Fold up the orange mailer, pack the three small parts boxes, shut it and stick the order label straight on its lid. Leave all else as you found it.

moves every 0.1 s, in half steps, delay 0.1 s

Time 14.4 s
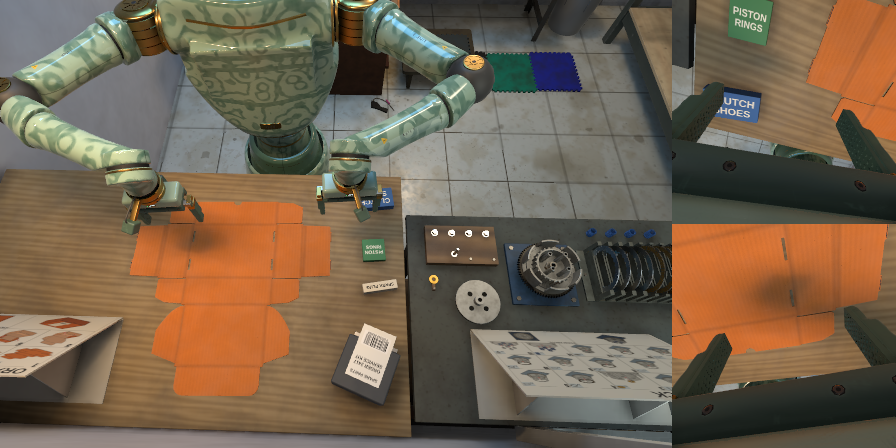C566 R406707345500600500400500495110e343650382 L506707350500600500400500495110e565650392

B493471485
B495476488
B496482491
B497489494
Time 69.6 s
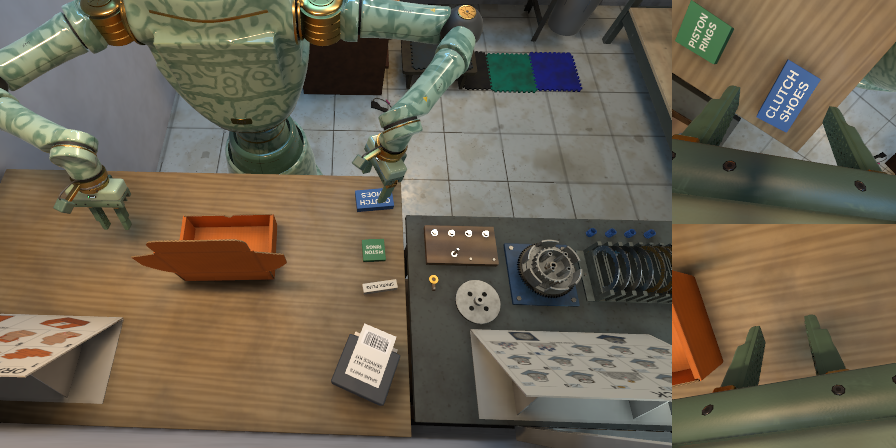C566 R372716344499594466400500501040e311662402 L527716372482598491468503595082e572658438

L546502528505536496500
L515500511504512498500
hold
L502500501
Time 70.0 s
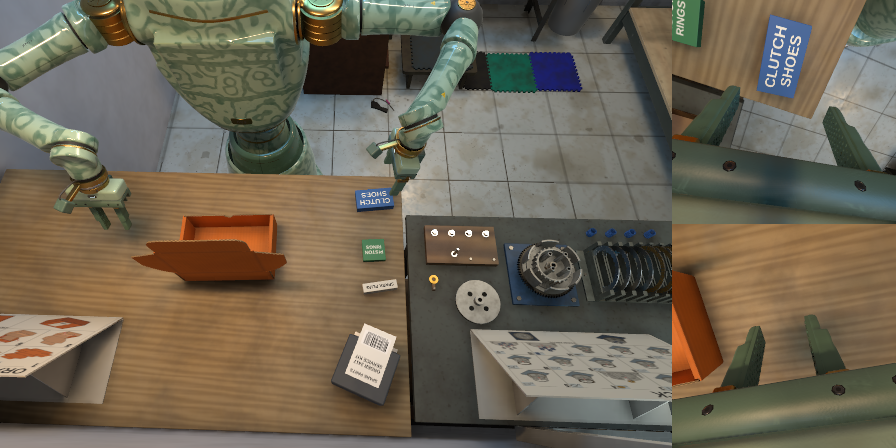C566 R372716344499594466400500501040e311662402 L536717377483599498490500599082e572658445

L499508502500500500500
L489544496
L478582490500502500500
L471592490
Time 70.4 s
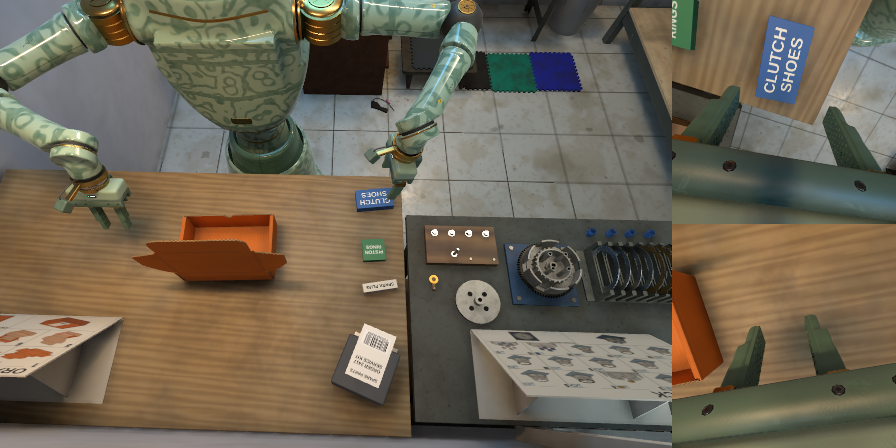C566 R372716344499594466400500501040e311662402 L534723376483599498490500600082e572658443

L469586494
L476564498
L484542500
L490520501
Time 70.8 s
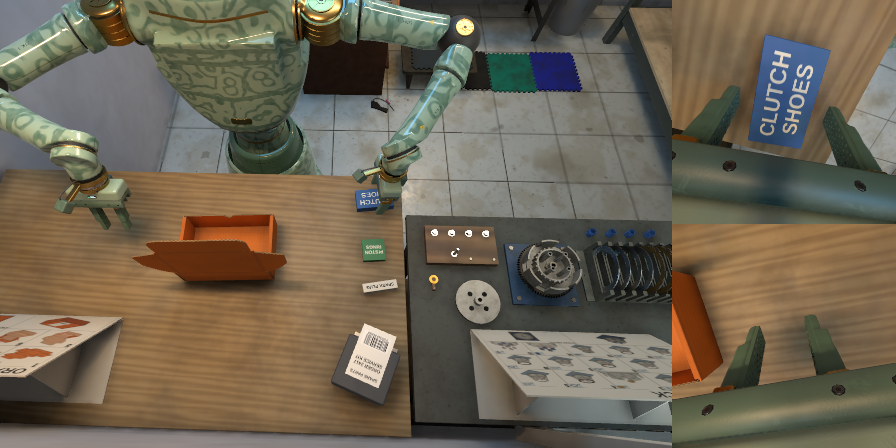C566 R372716344499594466400500501040e311662402 L529740375483599499491499600082e571662435

hold
hold
L502500501500500500480
hold
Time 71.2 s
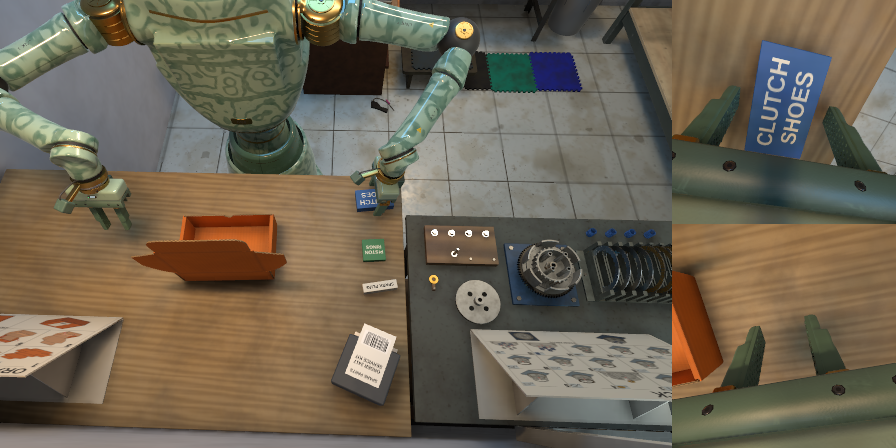C566 R372716344499594466400500501040e311662402 L528742375483599498491500600081e571663434

hold
hold
L500498500500500500486
hold
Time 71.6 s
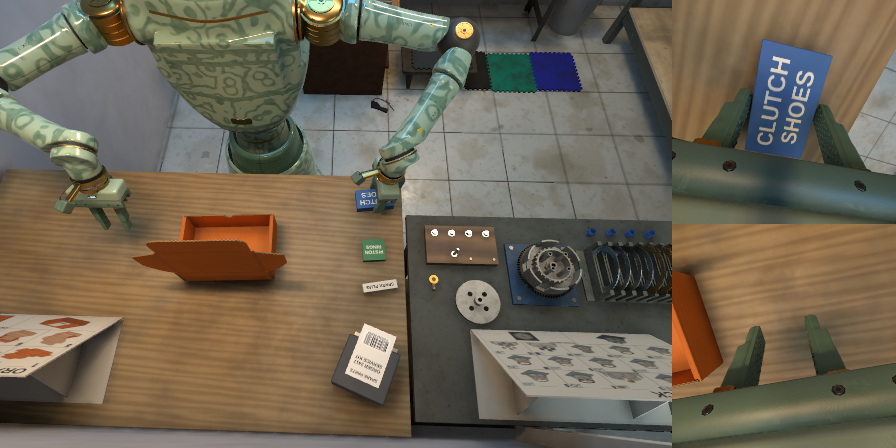C566 R372716344499594466400500501040e311662402 L528742375483599499491500600056e571663434

hold
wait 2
L499498502498500499490
L502492501
L512468502
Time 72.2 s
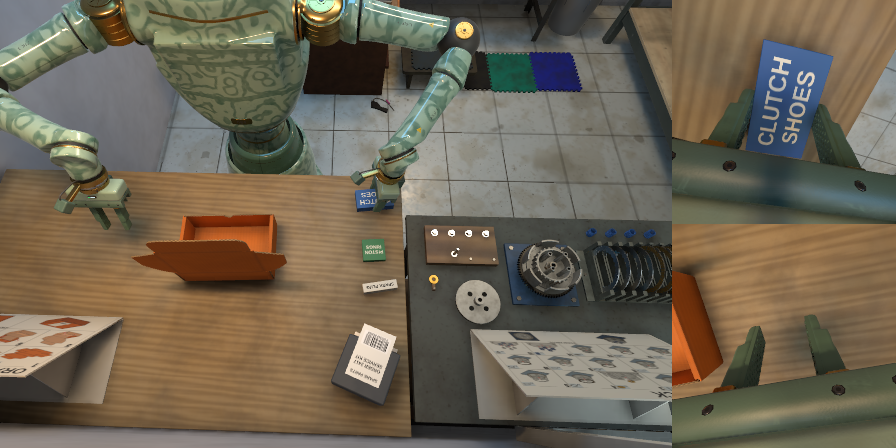C566 R372716344499594466400500501040e311662402 L528742375483599498491500600056e571663434

L522440501
L527428501
L529426502
L529428502
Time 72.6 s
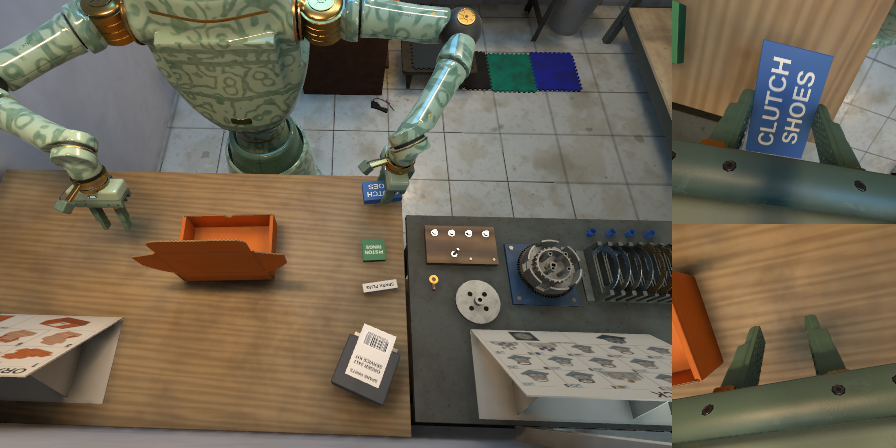C566 R372716344499594466400500501040e311662402 L533729375484599498491501600056e572660439

L526432503
L515458502
hold
L500498500
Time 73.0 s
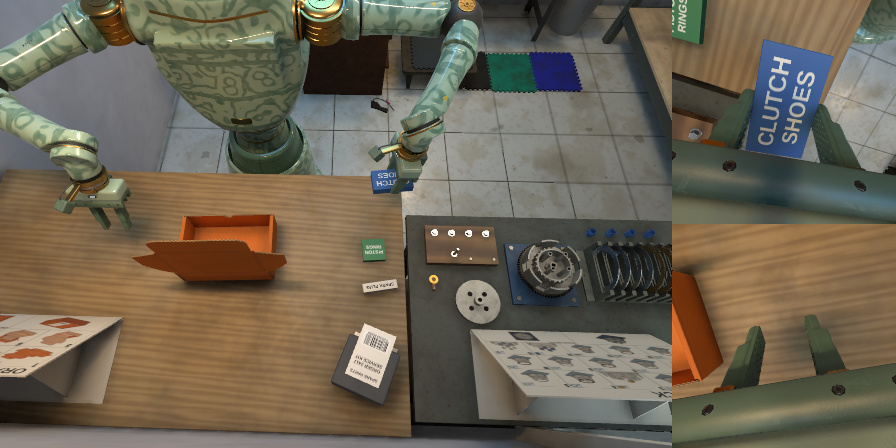C566 R372716344499594466400500501040e311662402 L537718375483599498491500600056e572658444

hold
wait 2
L502498501
hold
hold
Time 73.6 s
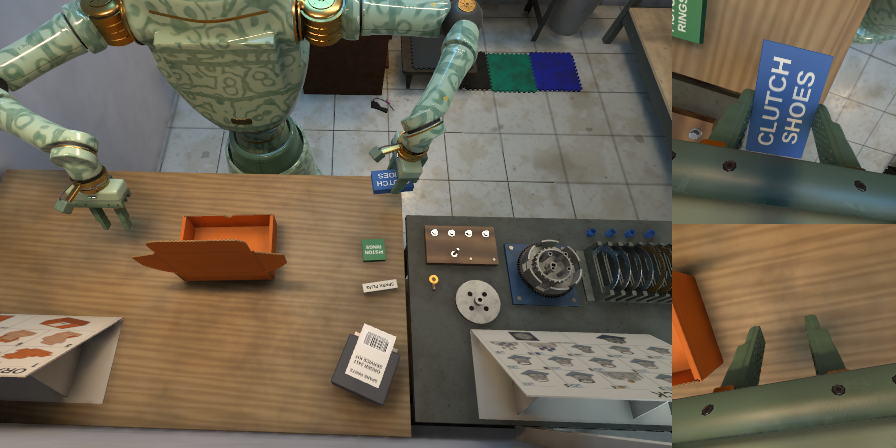C566 R372716344499594466400500501040e311662402 L538718375483599498491500600056e572658444

hold
L466496483500472500500
L431494463500444500500
L417494455500436500500
R500500500 L419492456500436500500
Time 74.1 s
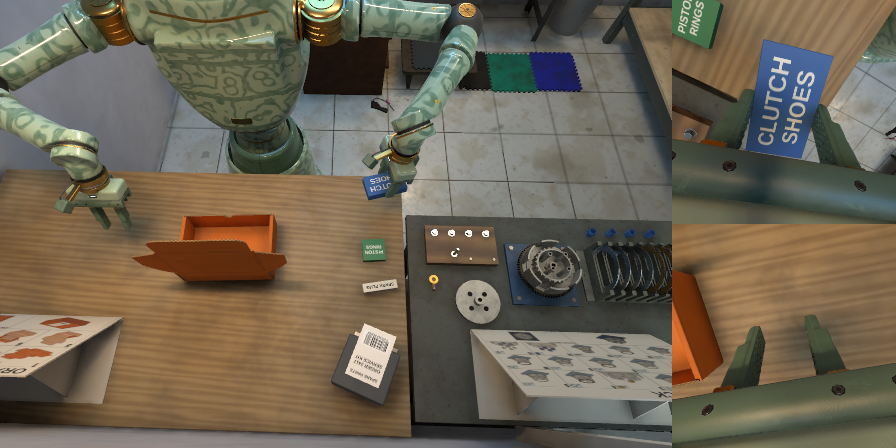C566 R372716344499594466400500501040e311662402 L530718371484599495470500595056e572659438

L420492459499436502500
L421494457499434502500
L421494457500434500500
L421494457500434500500e460496413
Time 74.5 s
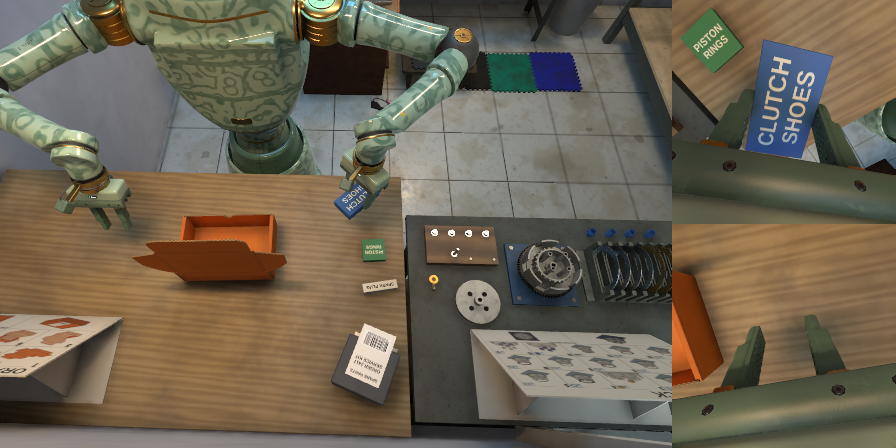C566 R372716344499594466400500501040e312662402 L513717362488599488428500569056e567661422

L422494460498434499500
L422492460498434499500
L414494460499438502500
L407494461499444502500
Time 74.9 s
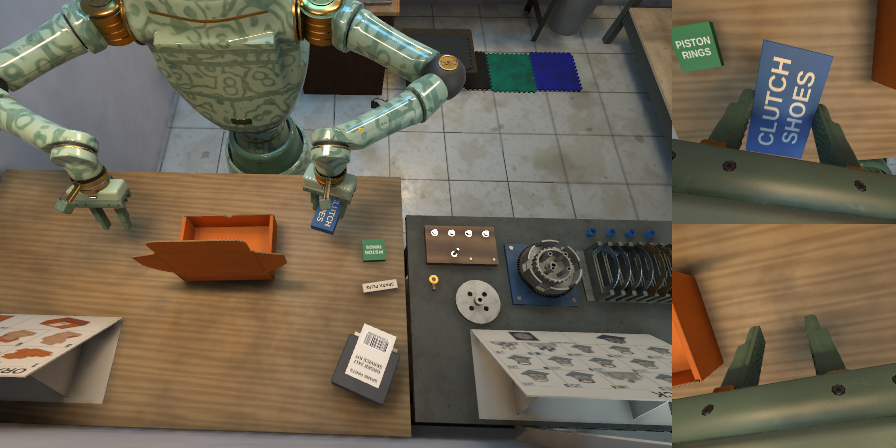C566 R372716344499594466400500501040e312662402 L495716352497599484403501526056e556660402

L396496468498464499500
L387500477498486499500
L383500479
L382500481
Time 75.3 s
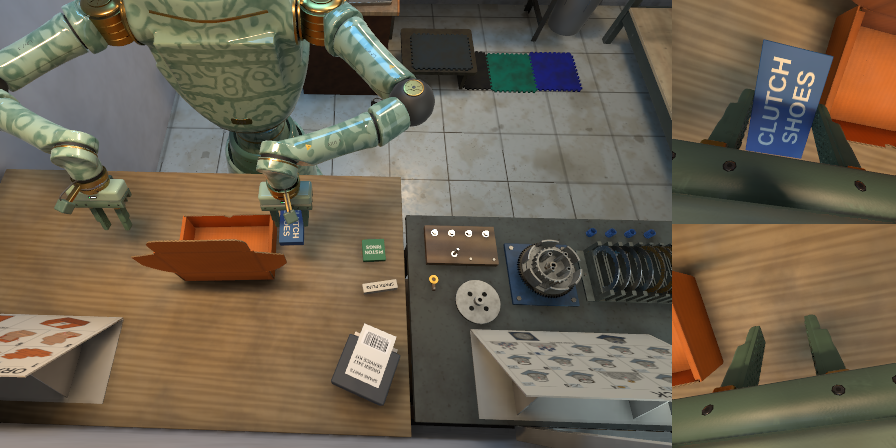C566 R372717344499594466400500501040e312662402 L472716344502599483400501498056e537657384

L381500483
L381500483
L382500481
L385504480
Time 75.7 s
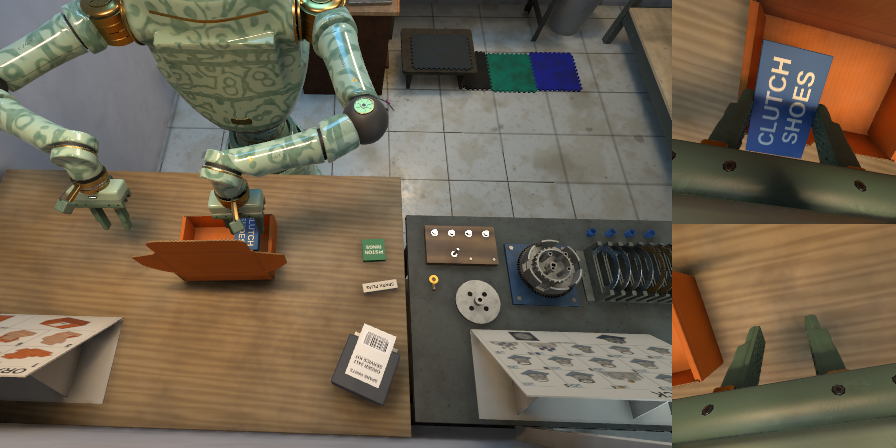C566 R372717344499594466400500501040e312662402 L446716340502599484400501497056e513657373

L393522483
L408544487498500503500
L447574493
L485594498
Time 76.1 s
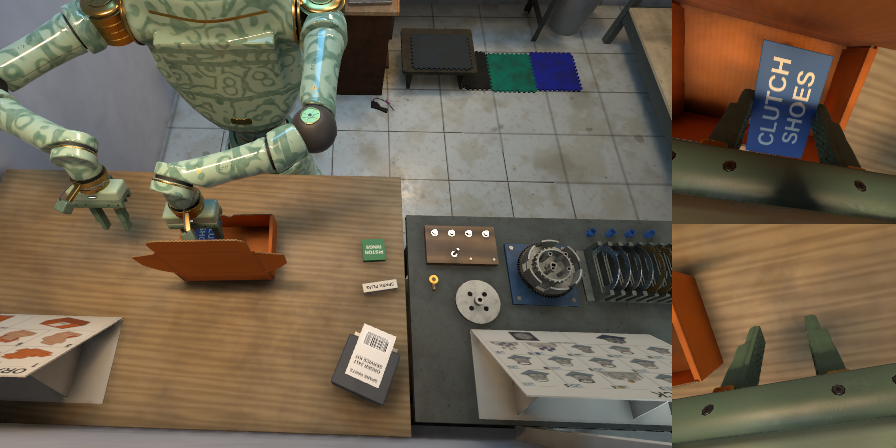C566 R372717344499594466400500501040e312662402 L422722336501599484400501497056e489661371

L502580501
L502552501
L502530501
L503514502
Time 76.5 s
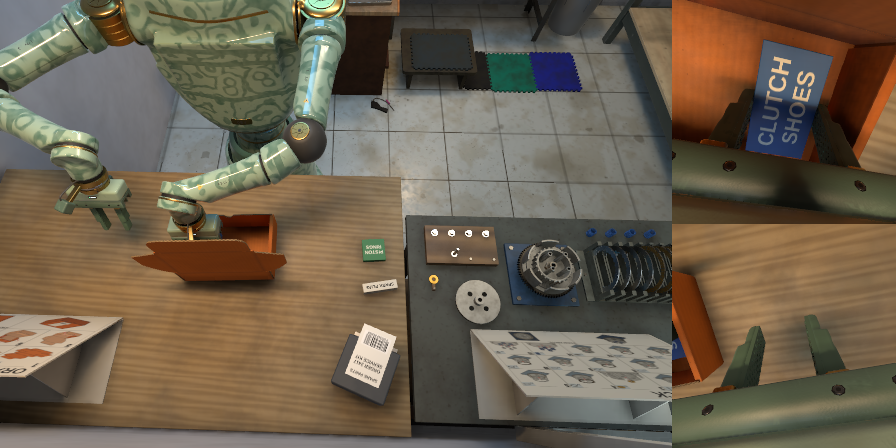C566 R372717344499594466400500501040e312662402 L420738336500599483400500497056e485671372

L503506502
L502502501500500500510
L500498500500500500507
hold
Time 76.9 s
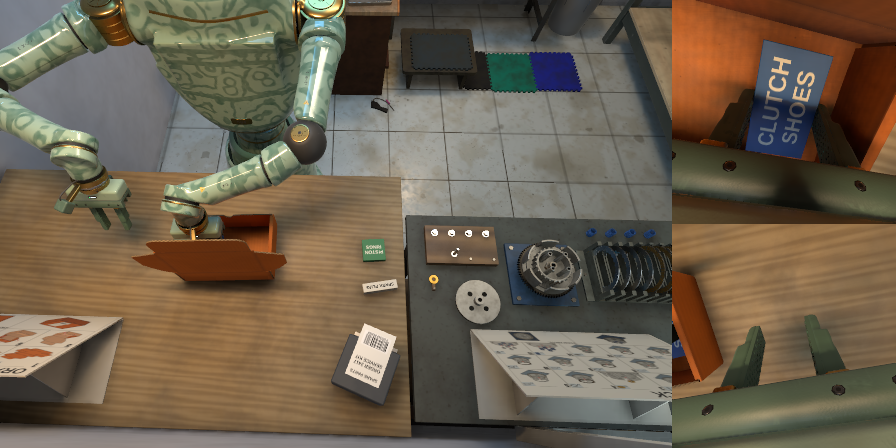C566 R372716344499594466400500501040e311662402 L420741336500599483400500497061e485673373

hold
hold
hold
L500450500
L504400500
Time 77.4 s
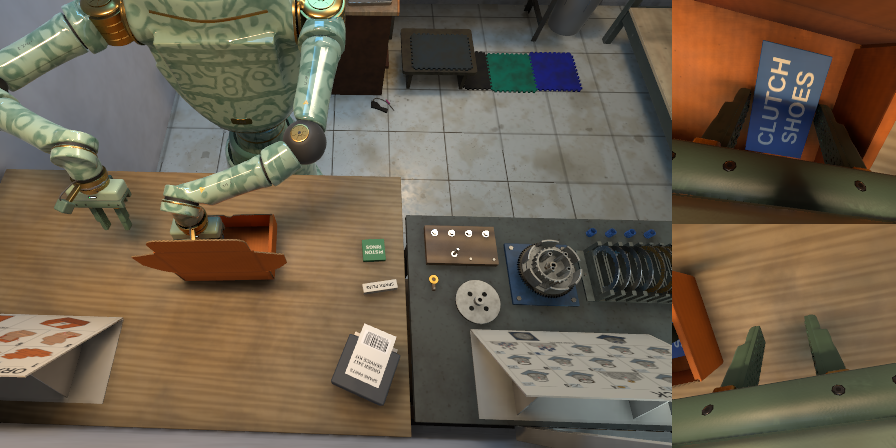C566 R372717344499594466400500501040e311662402 L420740336500599483400500497063e485673373

L520390505
L541406509
L574440515
L602474519
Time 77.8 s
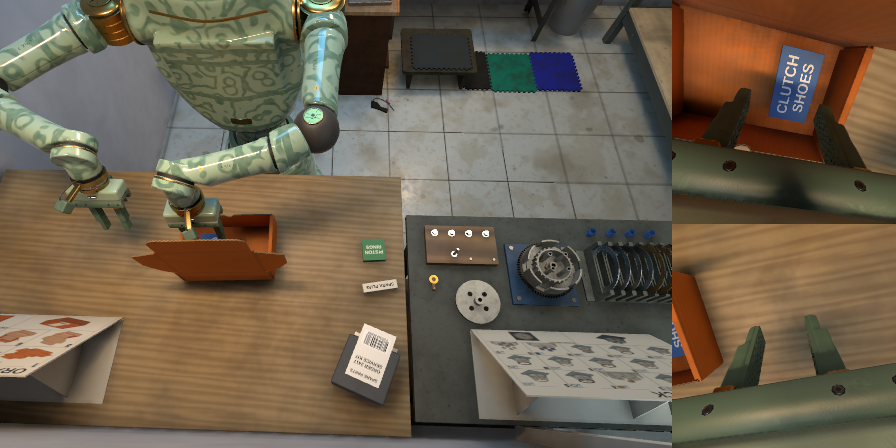C566 R372717344500594466400500501040e311662402 L426718337500598482400499498063e492660371

L616490522
L616494522503500499503
L616494522
L618494523
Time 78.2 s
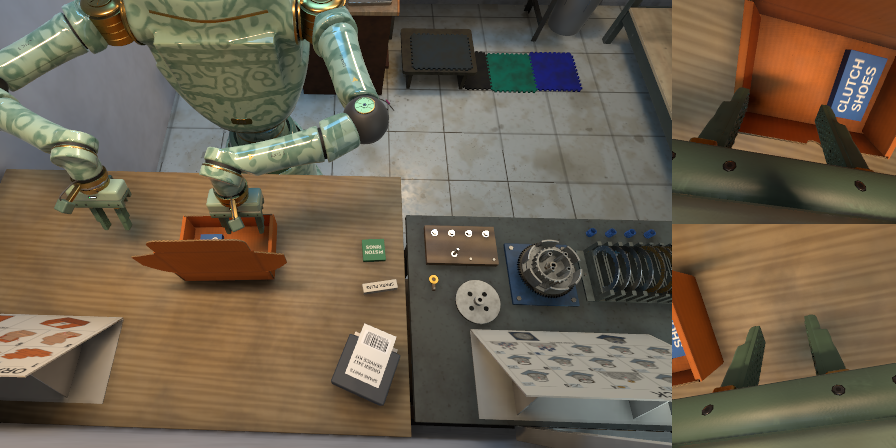C566 R372717344500594466400500501040e311662402 L451715341500598482400499498066e516656374

L618494523
L616494522501500498503
L618498519
L618502514501498498505
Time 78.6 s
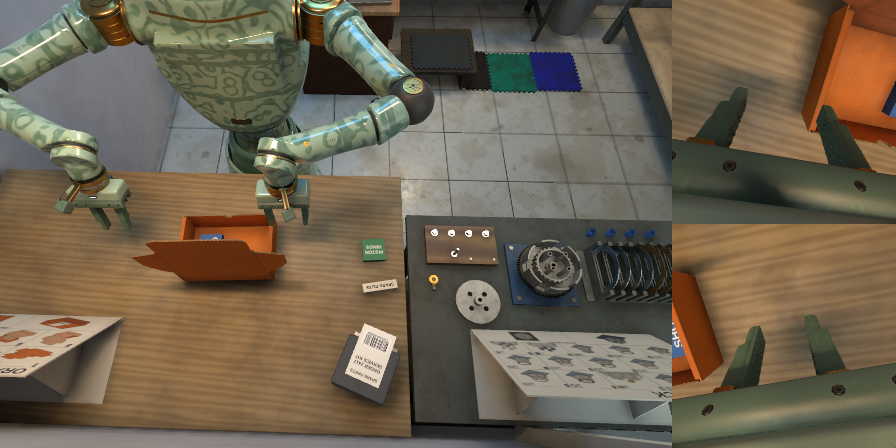C566 R372717344500594466400500501040e311662402 L477714346500598482400499498069e539656385

L618506512
L616508511501498498505
L619508510
L617508509501496498504
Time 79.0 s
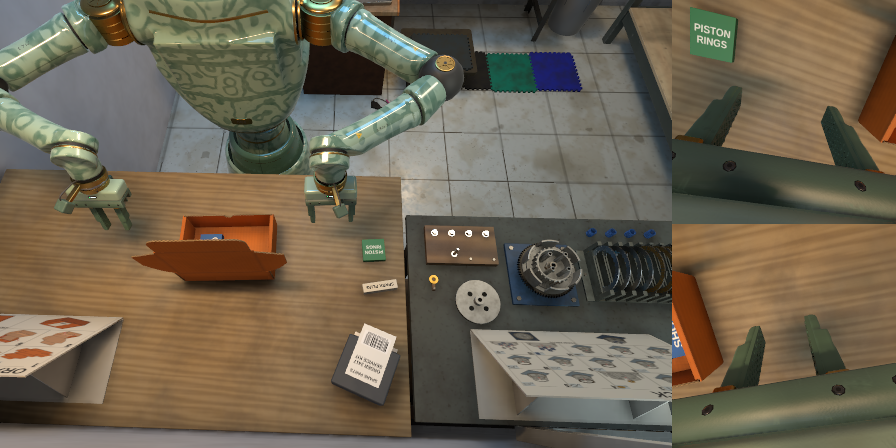C566 R372717344500594466400500501040e311662402 L502716348500598482400500497079e556658402

L606508507
L588506507
L553502505
hold
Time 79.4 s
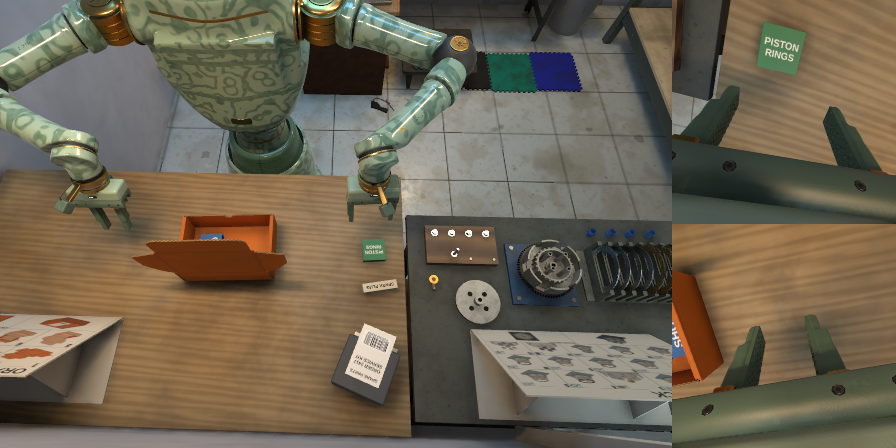C566 R372716344499594466400500501040e311662402 L524717350501598483400500495083e565659417

hold
hold
L505542480
L508584458
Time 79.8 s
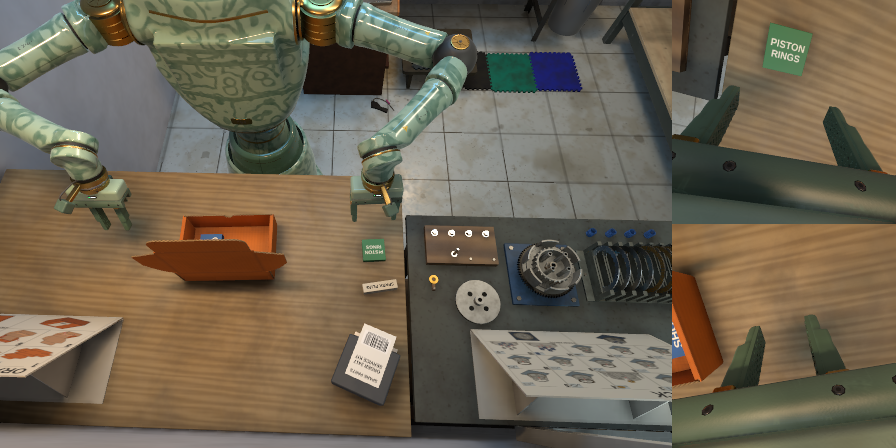C566 R372716344499594466400500501040e311662402 L524718349501598483400500495083e566659418

L508596454
L506586462
L503566474
L500544484
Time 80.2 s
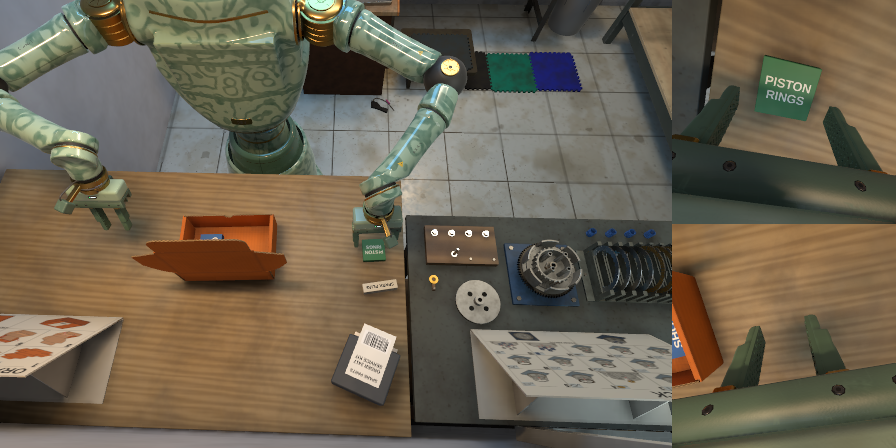C566 R372717344499594466400500501040e312662402 L526738340501599484400500495083e561666410

L499522493
hold
hold
L500498500500502500480
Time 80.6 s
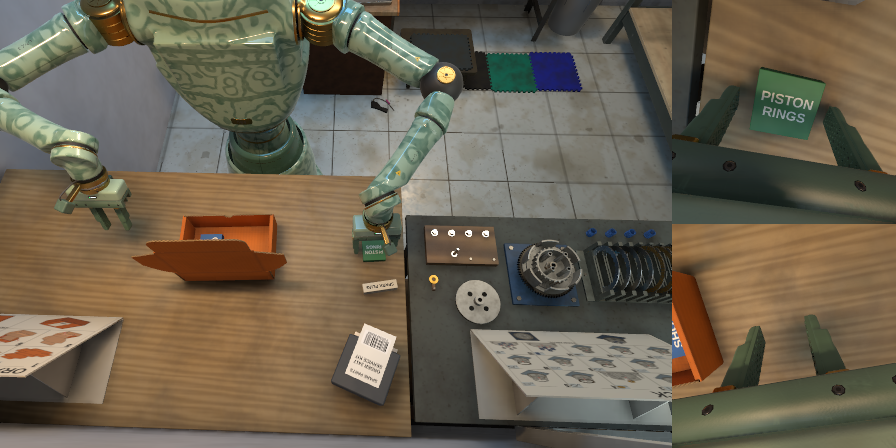C566 R372716344499594466400500501040e312662402 L526742338501599483400500495083e560669408

hold
hold
hold
L499500502500500500486
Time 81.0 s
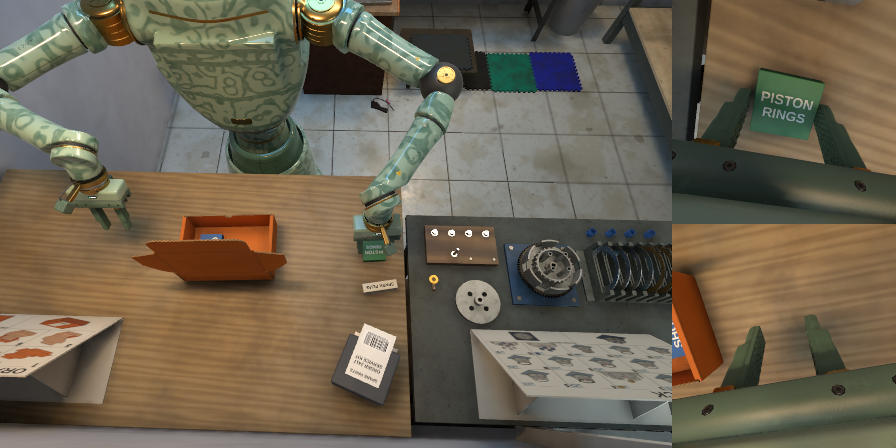C566 R372717344499594466400500501040e311662402 L526742338501599483400500496063e560669408

hold
hold
L499498502
L500492504
L501468514500498500490
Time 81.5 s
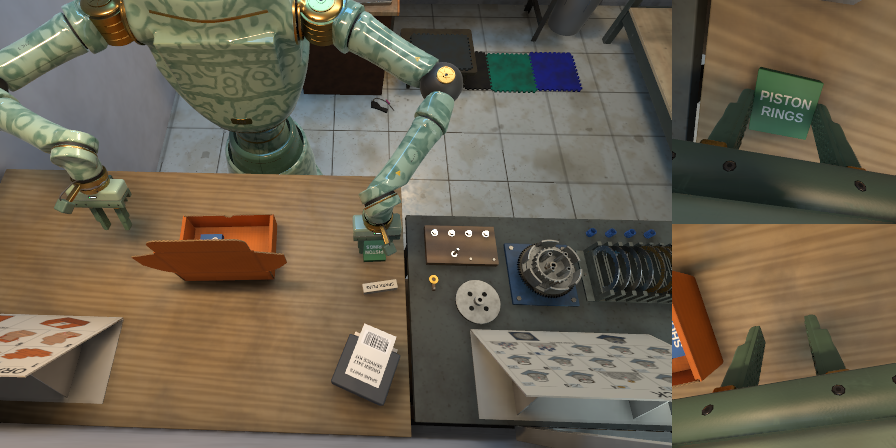C566 R372717344499594466400500501040e312662402 L526742338501599483400501496056e560669408

L499442522
L500428528500500500500
L499428530
L498428529
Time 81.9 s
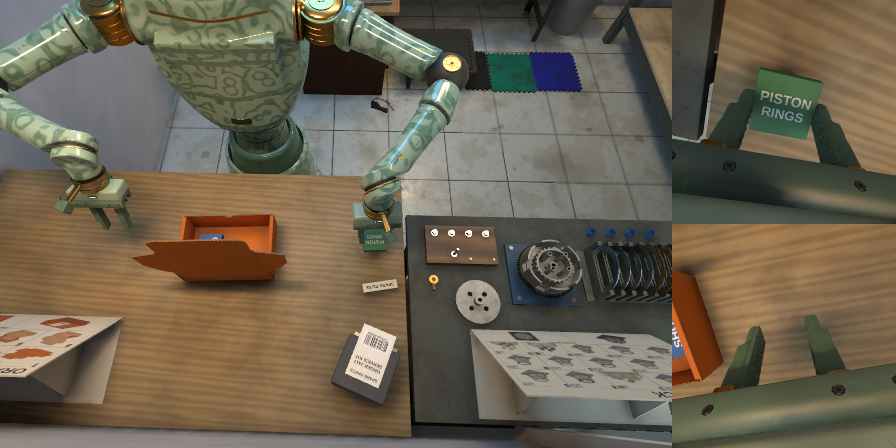C566 R372716344499594466400500501040e312662402 L526731342501598482400501495056e563665412

L499434527
L500458516
hold
L500498500
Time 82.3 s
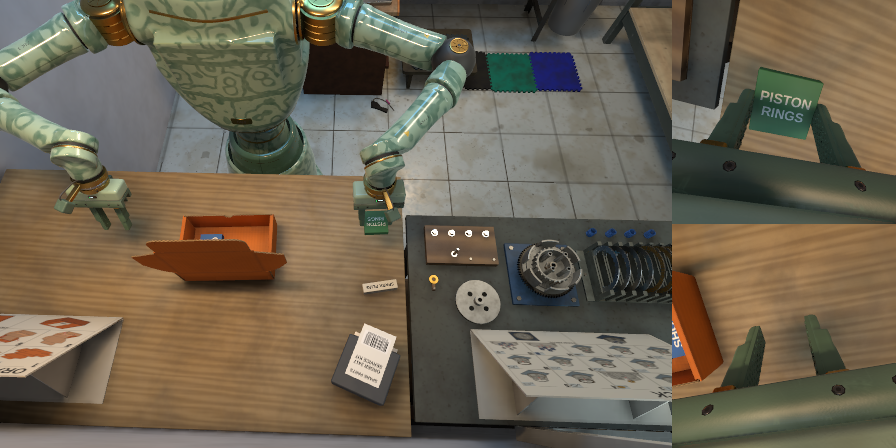C566 R372716344499594466400500501040e311662402 L526719348501598483400500496056e565661417

hold
L493498501
L452494500
L408490500500502500500
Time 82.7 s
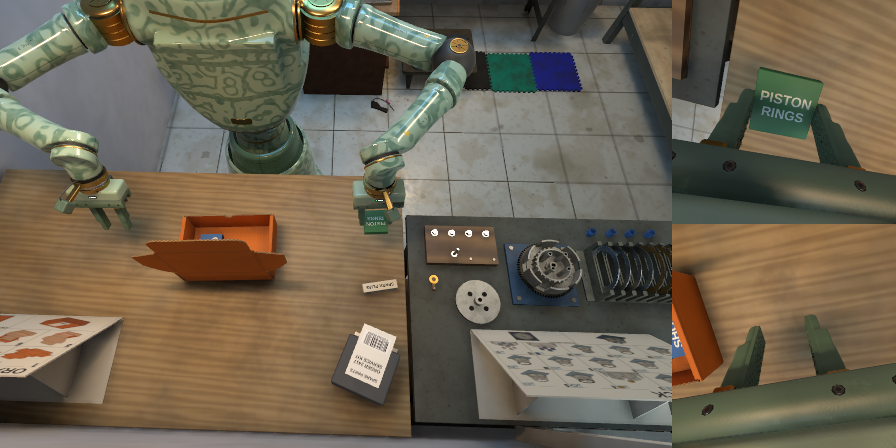C566 R372716344499594466400500501040e312662402 L525719347501599483400500495056e565661416

L390490499e463490435
L385490499
L388490498499502502500
L389492497
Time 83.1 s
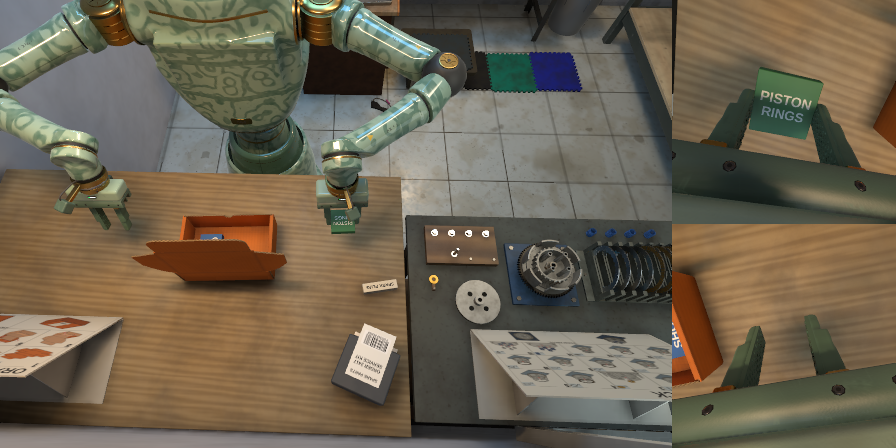C566 R372716344499594466400500501040e312662402 L502717347501599483400501496056e557659403

L389494485
L391498473
L394502465500502500500
L395504461
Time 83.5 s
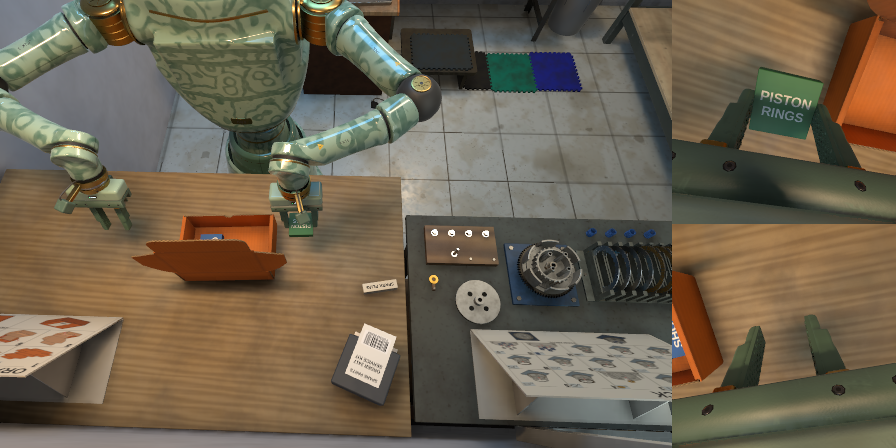C566 R372717344499594466400500501040e312662402 L478716344501599483400500497056e541658386

L396504460
L398510461
L410530465
L427556470
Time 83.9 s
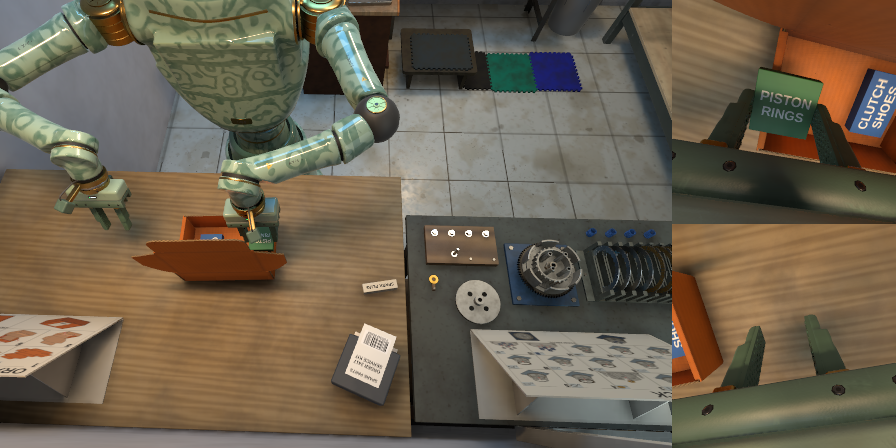C566 R372717344499594466400500501040e312662402 L455717335501599484400501498056e519658375

L462578483
L490590494
L502576501
L503552502
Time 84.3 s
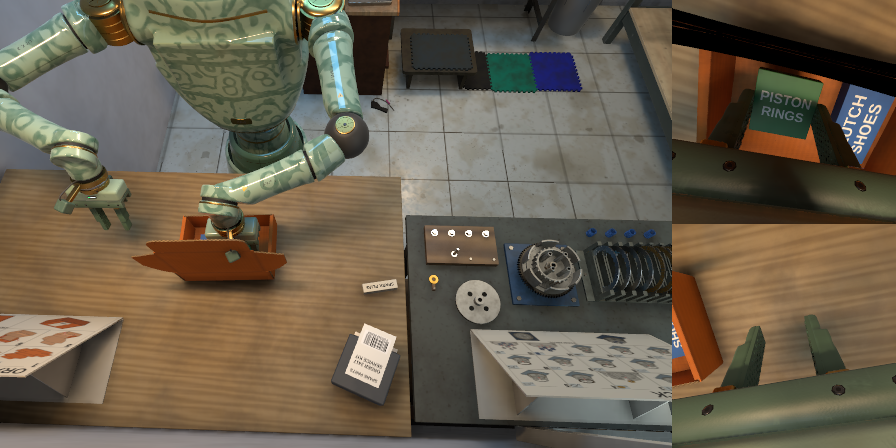C566 R372717344499594466400500501040e312662402 L444733331501599484400501497056e507669373

L503528499
L503514499
L502506501
L502502501500500500510
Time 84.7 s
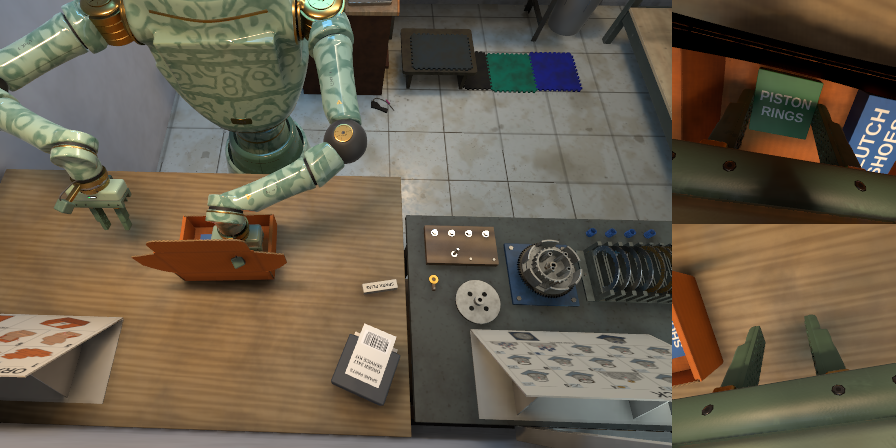C566 R372717344499594466400500501040e312662402 L445741331501599483400500498056e507673373

L502500501500500500508
hold
hold
hold
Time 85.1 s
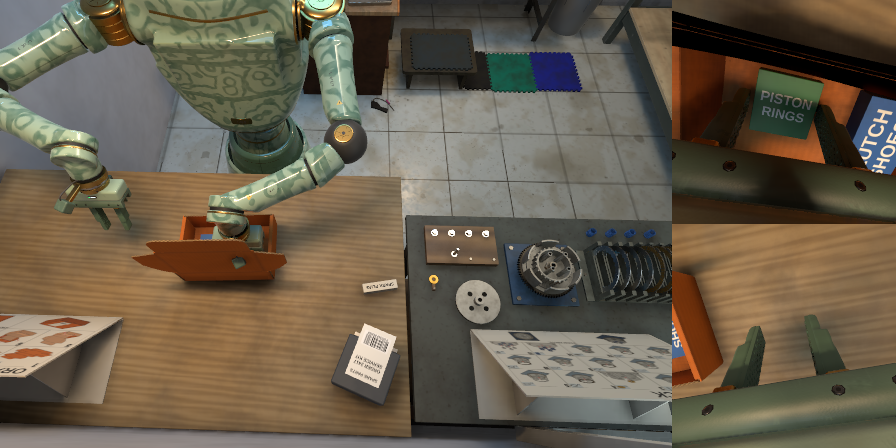C566 R372717344499594466400500501040e312662402 L445741331501599483400500498064e507674374

hold
L500448500
L503398502
L518386508
L536404518
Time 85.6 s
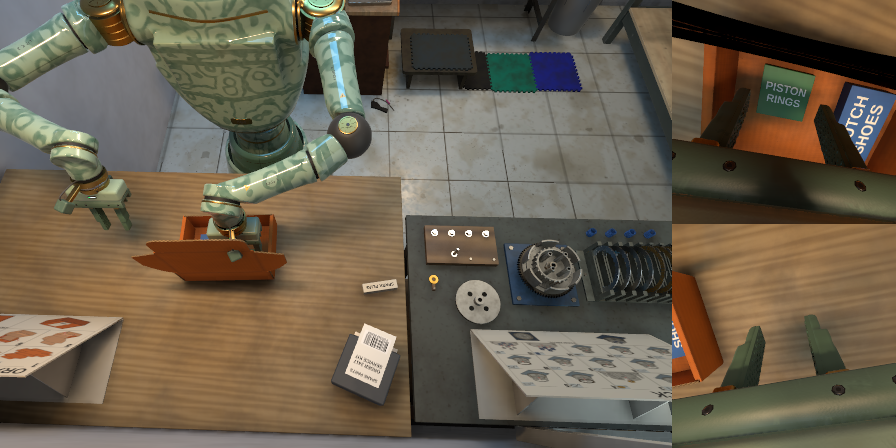C566 R372717344499594466400500501040e312662402 L446728331501599483400500498064e509667373

L567436531
L595468543500500500503
L608484550
L608488548503500499500
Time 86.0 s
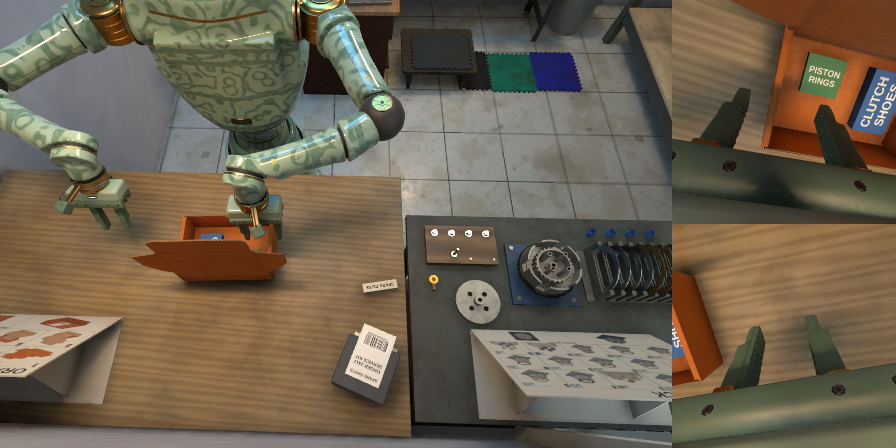C566 R372717344500594466400500501040e311662402 L462716338500598482400500498064e525658377

L608492532503512499500
L610494512503528499497
L610498484503548499500
L606502459501564498493
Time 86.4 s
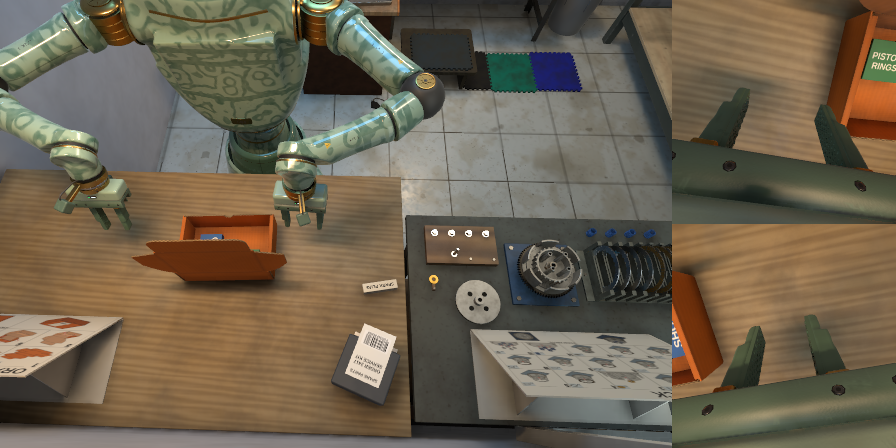C566 R372716344500594466400500501040e311662402 L486714343497598483401500513061e546658390

L603506448500570500500
L600504446500572500496
L601504447498574499500
L600504449498572499497
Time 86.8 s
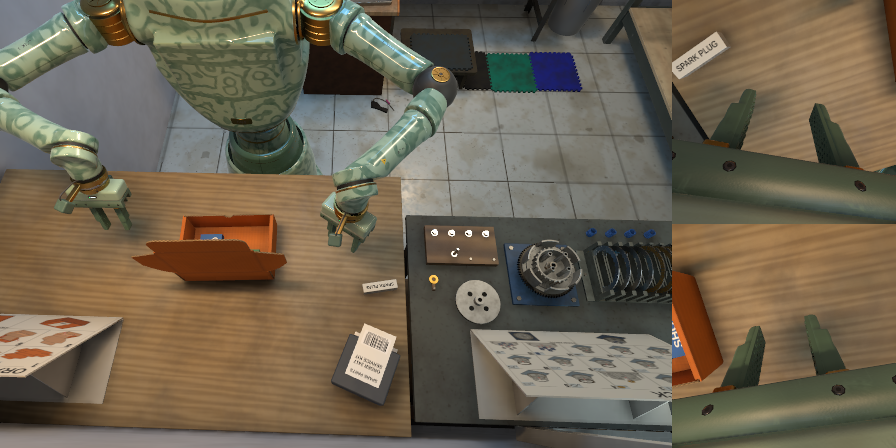C566 R372716344499594466400500501040e311662402 L508715332489599487422499562054e554663399

L600504449498572499500
L599502448498570499497
L592502451498564499500
L577502461499554497500
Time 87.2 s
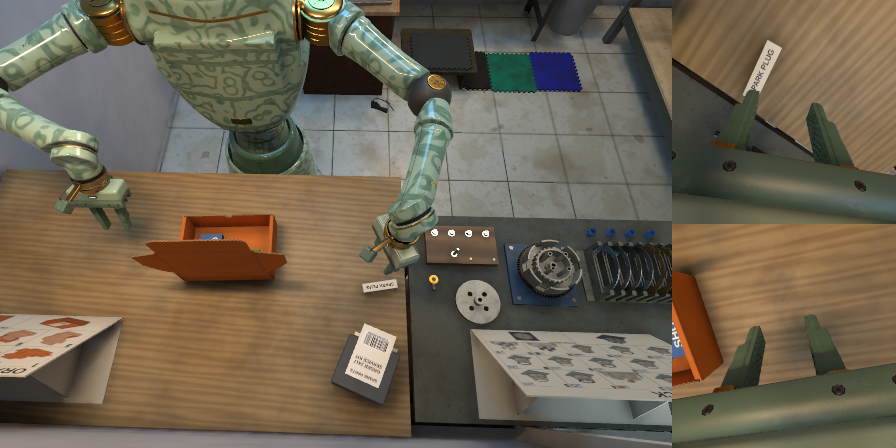C566 R372716344499594466400500501040e311662402 L531716320483598494465499594048e551666396

L544502479499532497500
hold
hold
hold
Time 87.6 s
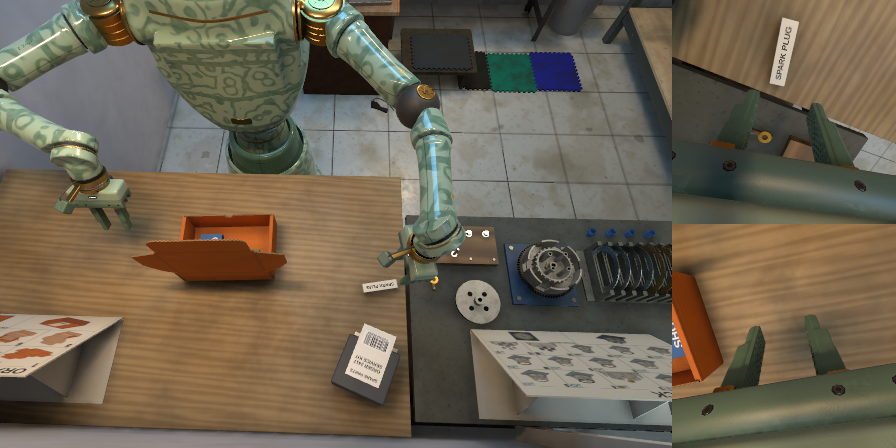C566 R372717344499594466400500501040e312662402 L539717317483598498485499599048e545666390

L500498500
hold
L490522497
L475562491
L464590486500502500500
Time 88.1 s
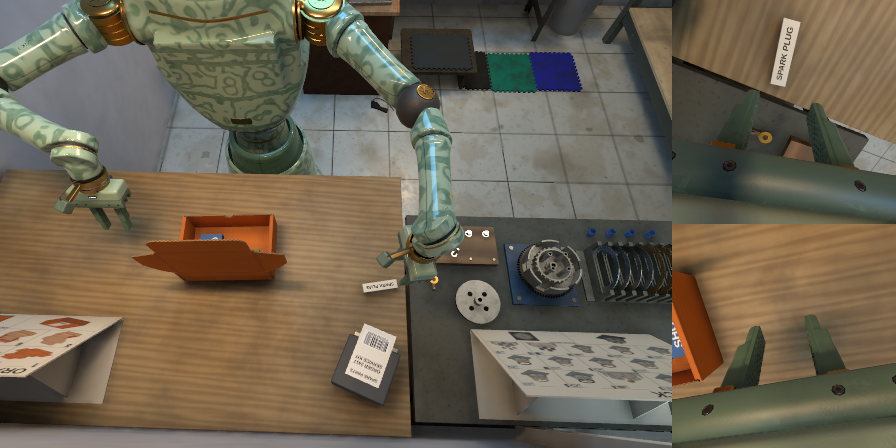C566 R372716344499594466400500501040e312662402 L538719316483599497484500599048e544667390

L463592488
L469574494
L479552497
L487530499
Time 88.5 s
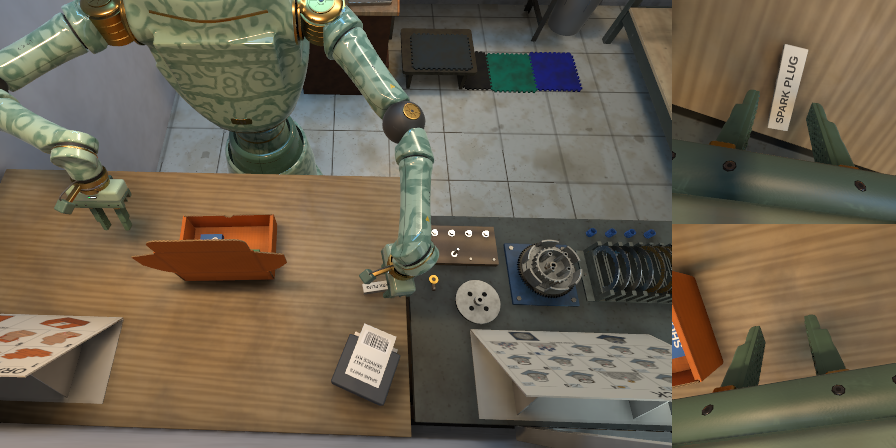C566 R372717344499594466400500501040e312662402 L531738314483599498485499599048e538676387

L496512500
hold
hold
L499498502498500499480
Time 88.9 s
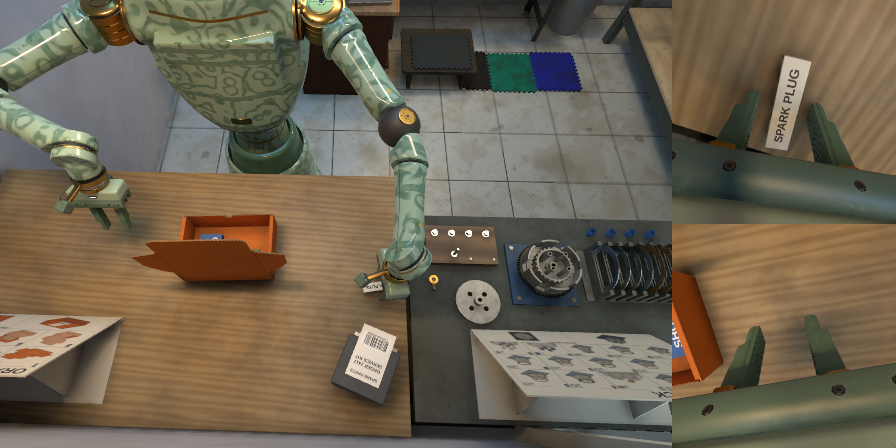C566 R372716344499594466400500501040e312662402 L529742313483599498485500599048e536678386

hold
hold
hold
L500498500500500500486
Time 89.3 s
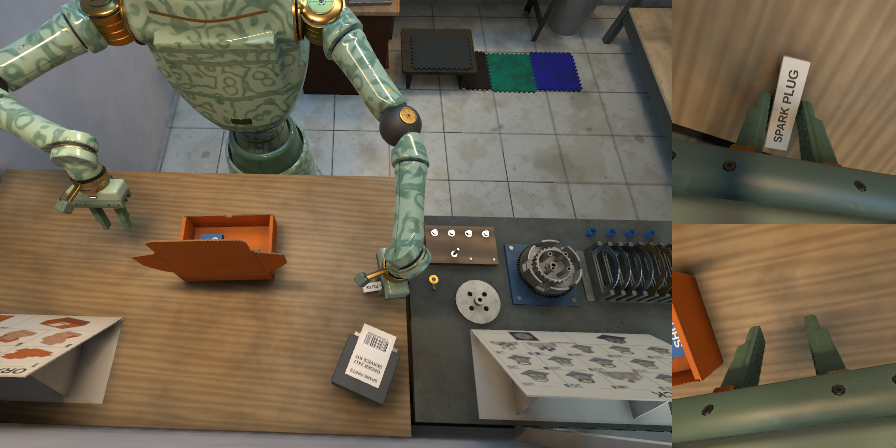C566 R372717344499594466400500501040e312662402 L529742313484599497485500599028e537678387

hold
hold
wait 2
L501498503500500500490
L508480502
